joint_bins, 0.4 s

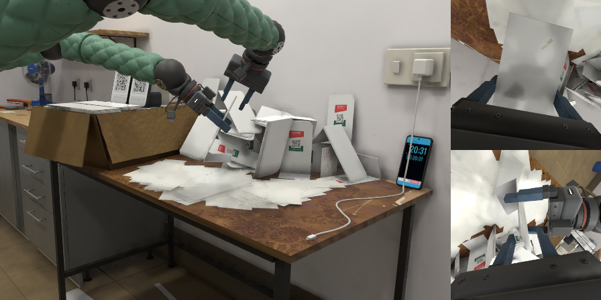R joints -49 127 45 84 151 -67 -29, 858 -401 265, 8 62 -78, -64 63 44, 44. L joints 107 0 -105 82 69 -41 55, 852 -381 196, 54 -53 -65, 71 71 0, 102. Torso joints 485. Camera 64 -1225 359, 67 72 -20, 73 -68 2

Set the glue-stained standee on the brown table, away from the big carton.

127 129 128 129 128 131 128 102 128 128 128 128 128 128 128 229 128
